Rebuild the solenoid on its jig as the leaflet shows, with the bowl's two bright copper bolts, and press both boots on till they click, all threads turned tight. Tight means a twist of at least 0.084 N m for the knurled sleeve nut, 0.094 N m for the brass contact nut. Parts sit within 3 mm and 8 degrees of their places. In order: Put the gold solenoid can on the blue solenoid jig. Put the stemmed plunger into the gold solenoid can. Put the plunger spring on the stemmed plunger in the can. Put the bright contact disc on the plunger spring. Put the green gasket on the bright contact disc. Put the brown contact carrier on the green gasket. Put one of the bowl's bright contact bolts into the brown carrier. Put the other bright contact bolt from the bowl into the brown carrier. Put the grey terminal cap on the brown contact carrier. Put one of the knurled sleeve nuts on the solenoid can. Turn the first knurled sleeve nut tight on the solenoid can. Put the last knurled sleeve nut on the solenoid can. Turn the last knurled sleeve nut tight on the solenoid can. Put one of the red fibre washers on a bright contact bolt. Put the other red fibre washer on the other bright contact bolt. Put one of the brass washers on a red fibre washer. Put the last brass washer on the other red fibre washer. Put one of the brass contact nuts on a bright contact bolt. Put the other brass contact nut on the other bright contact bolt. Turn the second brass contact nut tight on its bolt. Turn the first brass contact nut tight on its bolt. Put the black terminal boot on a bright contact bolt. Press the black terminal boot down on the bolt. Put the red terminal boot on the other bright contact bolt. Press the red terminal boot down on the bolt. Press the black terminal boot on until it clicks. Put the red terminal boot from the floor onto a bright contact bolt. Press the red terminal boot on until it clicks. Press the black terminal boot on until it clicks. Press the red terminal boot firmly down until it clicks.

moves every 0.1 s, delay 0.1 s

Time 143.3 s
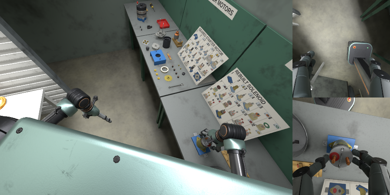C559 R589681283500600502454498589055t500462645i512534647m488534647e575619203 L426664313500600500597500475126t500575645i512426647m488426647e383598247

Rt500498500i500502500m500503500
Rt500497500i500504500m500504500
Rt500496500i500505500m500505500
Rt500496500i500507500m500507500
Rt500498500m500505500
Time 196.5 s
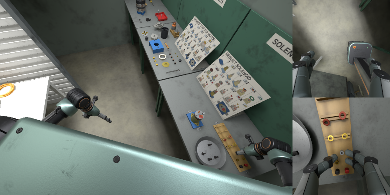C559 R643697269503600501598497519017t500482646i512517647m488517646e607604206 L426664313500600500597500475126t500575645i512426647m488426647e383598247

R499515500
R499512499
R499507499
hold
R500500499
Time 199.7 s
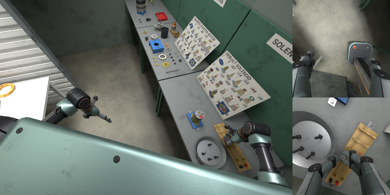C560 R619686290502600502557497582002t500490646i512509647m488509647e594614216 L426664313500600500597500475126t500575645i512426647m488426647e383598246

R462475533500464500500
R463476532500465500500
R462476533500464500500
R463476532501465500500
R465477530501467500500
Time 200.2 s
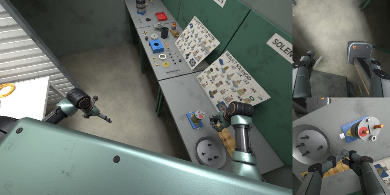C560 R598673309500600502492498600002t500490646i512509647m488509647e577620232 L426664313500600500597500475126t500575645i512426647m488426647e383598246

R467479528500469500500
R472482524500473500500
R480488517501480500500
R489496509501488500500
R496502503500495500500
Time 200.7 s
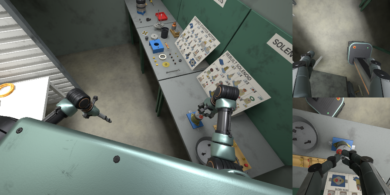C560 R584664322499600503446497584002t500490646i512509647m488509647e565620244 L426664313500600500597500475126t500575645i512426647m488426647e383598246

hold
R501501499
hold
hold
hold
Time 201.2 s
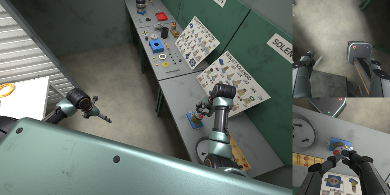C560 R583665323499600503445497583002t500490646i512509647m488509647e564620245 L426664313500600500597500475126t500575645i512426647m488426647e383598246

hold
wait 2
R500504499
R500510499
R500514499
R501516499
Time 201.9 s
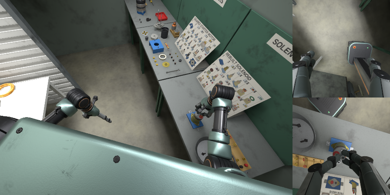C560 R583668323499600503445497583002t500490646i512509647m488509647e564620245 L426664313500600500597500475126t500575645i512426647m488426647e383598246

R500515499
R500513499
R500510499
R501507499
R501505499
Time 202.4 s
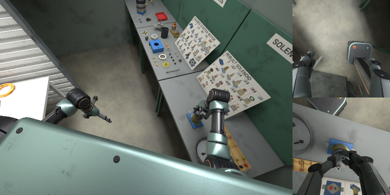C560 R583676323499600503445497583002t500490646i512509647m488509647e564620244 L426664313500600500597500475126t500575645i512426647m488426647e383598246

R500504499
R500502499
hold
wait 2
Rt500501498i500500499m500499499
Rt500496499i500504500m500504500
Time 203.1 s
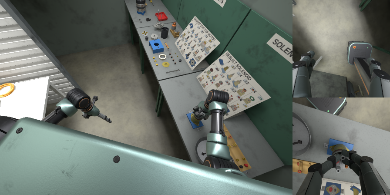C560 R583677323499600503445497583002t500490646i512509647m488509647e564620244 L426664313500600500597500475126t500575645i512426647m488426647e383598246

Rt500493500i500507500m500506500
Rt500493500i500507500m500507500
hold
Rt500498500m500502500
hold
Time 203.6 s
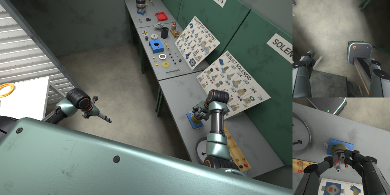C560 R583677323499600503445497583017t500483645i512516646m488516647e564620244 L426664313500600500597500475126t500575645i512426647m488426647e383598246

hold
hold
R500494498t500493500i500507500m500507500
R500489498500498500500
R499487498500487500500
R498487498499474501500m500503500
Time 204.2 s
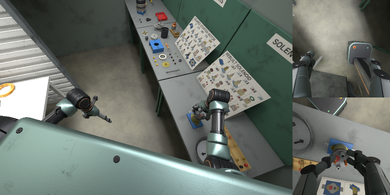C560 R583673322499600503438497578029t500476645i512522646m488522647e564620244 L426664313500600500597500475126t500575645i512426647m488426647e383598246

R497492498498465502500
R496496497499459502500
R495498497499455503500
R495498497500454503500
R496497497500455504500
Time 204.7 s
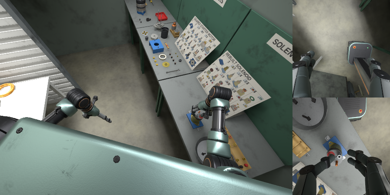C560 R580671321494600498401494512031t500475645i512523646m488523647e564620246 L426664313500600500597500475126t500575645i512426647m488426647e383598246

R495498496500456504500
R496498496501458505500
R497499497501464505500
R498502498501477503500
R499505499501492501500
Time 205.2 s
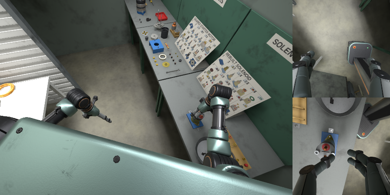C560 R578671320489599493416487447031t500475645i512523646m488523647e564619247 L426664313500600500597500475126t500575645i512426647m488426647e383598246

R500504499500498500500
hold
hold
hold
R500502499
R500505499501500500500
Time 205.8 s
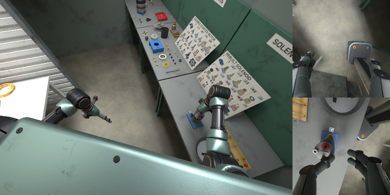C560 R578673320490599493417487446031t500475645i512523646m488523647e564619248 L426664313500600500597500475126t500575645i512426647m488426647e383598246

R501506498
R501505498
R500505498
Rt500498501
hold
hold
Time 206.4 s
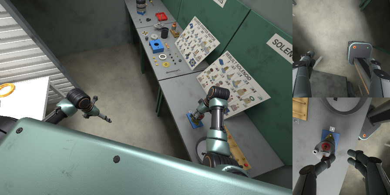C559 R578674321490599494417489445029t500477644i512523646m488523647e564619248 L426664313500600500597500475126t500575645i512426647m488426647e383598247

R498504502499524501500t500497502
R497504506499547502500
R498504508500555502500t500496502
R499505508500556502500t500495502
R501505509500556502500
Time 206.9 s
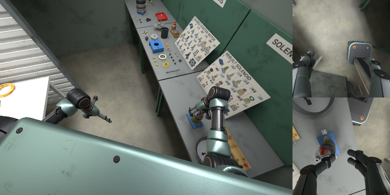C559 R577674325489599503402488518029t500477645i512523646m488523647e565619247 L426664313500600500597500475126t500575645i512426647m488426647e383598247

R504505508500556502500t500495502
R506505507500556501500t500495502
R508505506500556501500t500495502
R510505504501557501500
R511506501501556501500
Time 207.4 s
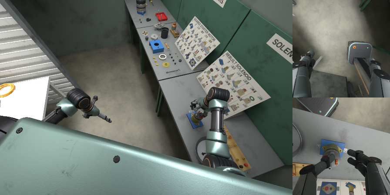C559 R580674329496599511458488590031t500475645i512523646m488523647e564620246 L427664313500600500597500475126t500575645i512426647m488426647e384598247

R512506499501556501500
R511506497501556501500
R511506495501556501500t500495502
R510506493501556501500
R508506491501557500500
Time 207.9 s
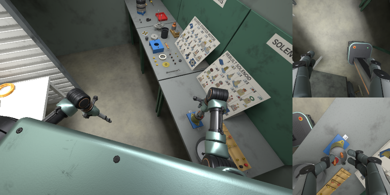C559 R586674329507599510557487581031t500475646i512523646m488523647e563620246 L426664313500600500597500475126t500575645i512426647m488426647e383598247

R506506490500556500500
R505506489500557500500
R503506488500556499500
R501506488500556499500
R498506488500557500500
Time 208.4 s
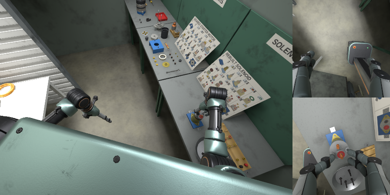C559 R588674324512599499599488490030t500476646i512523646m488523647e562620247 L426664313500600500597500475126t500575645i512426647m488426647e383598247

R497506489500556500500
R495506490499557499500
R494505491499554499500t500493502
R496501494499537500500
R499497496499514500500
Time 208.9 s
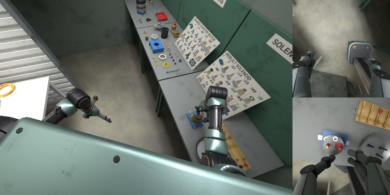C559 R585674319506599490546488412030t500476646i512523646m488523647e563619248 L426664313500600500597500475126t500575645i512426647m488426647e383598247

R501496498t500494501
Rt500498500
Rt500503499
Rt500505498
hold
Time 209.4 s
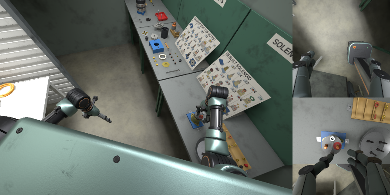C560 R585673318505599489541488409033t500473646i512523646m488523647e563619247 L426664313500600500597500475126t500575645i512426647m488426647e383597246

hold
R504500502500477500500t500501500
R507499505500454500500
R507499507500445499500
R506499508500444499500
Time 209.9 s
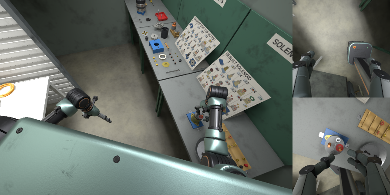C560 R587673320510599492575487435031t500475645i512523646m488523647e562619247 L426664313500600500597500475126t500575645i512426647m488426647e383598246

R504499508500444500500
R502500508500444500500
R500500509500443500500
R497499509500442500500
R495499509500441500500
